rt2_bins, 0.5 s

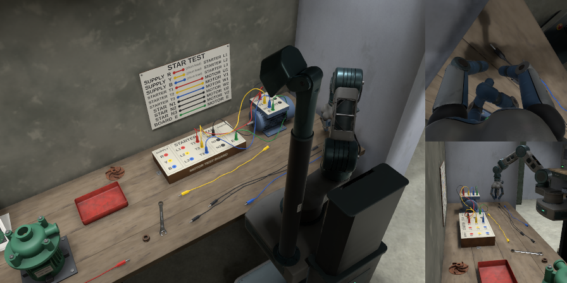R 394 -456 833, 0 1 -100, -1 100 1, 0, tips 0 -35 158, 20 0 157, 0 -24 98, -20 0 158. Base. Camera -532 624 2006, 67 -32 -67, -49 -87 -7

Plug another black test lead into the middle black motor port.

0 105 119 100 112 128 128 255 128 128 128 128 128 128 128 128 128 128 128 128 128 128 128
